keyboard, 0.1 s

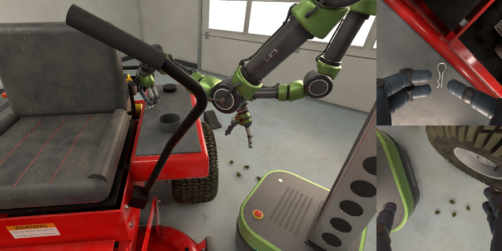R 255 677 912, -10 99 -6, -66 -2 75, 126, tips 0 -75 146, 12 74 147, -12 74 147. L -188 445 881, 0 100 0, -68 0 73, 20, tips 0 19 129, 12 -18 131, -12 -18 131. Camera 1145, -1 54 84, 100 1 0

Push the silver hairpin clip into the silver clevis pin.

-
